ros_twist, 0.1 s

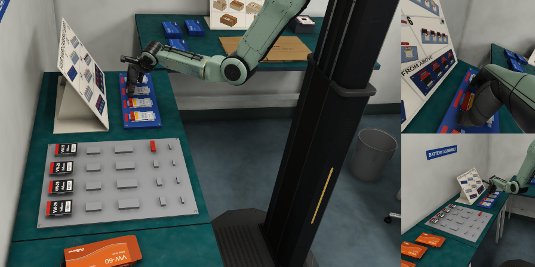R 513 -450 25, 27 -1 -96, -2 -100 0, 46, tips 20 11 149, 19 98 150, 8 52 89, -13 49 79. Base. Camera 628 1054 911, -23 -77 -59, -97 21 9

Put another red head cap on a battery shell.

twist: {linear: {x: 0.000, y: 0.000, z: 0.035}, angular: {x: 0.00, y: 0.00, z: 0.00}}
gripper: {position: 0.043}
thumb: {thumb_x: -0.005, thumb_y: 0.009, thumb_z: 0.000}
index: {index_x: 0.000, index_y: 0.000, index_z: 0.000}
middle: {middle_x: 0.000, middle_y: 0.000, middle_z: 0.000}
ring: {ring_x: 0.000, ring_y: 0.000, ring_z: 0.000}
cmd_vel: {linear: {x: 0.000, y: 0.000}, angular: {z: 0.00}}
